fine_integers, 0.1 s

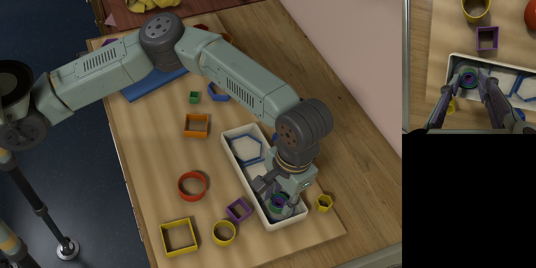R 697 -341 960, 0 0 -100, -24 97 0, 37. Base. Camera 402 -672 1727, 21 56 -80, 94 -34 1
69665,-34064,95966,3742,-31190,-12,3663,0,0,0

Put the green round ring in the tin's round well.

69666,-34064,95666,3750,-31193,-8,5164,-9,9,0
